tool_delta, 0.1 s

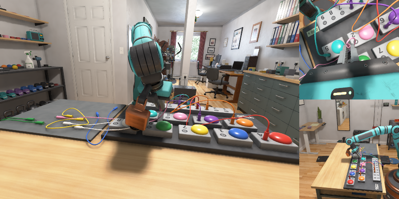R 48 186 535, 25 79 56, 91 0 -41, 11. Base. Camera 289, 1 29 96, 100 -3 0

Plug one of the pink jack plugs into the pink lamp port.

R507506498500501500490 B500500500
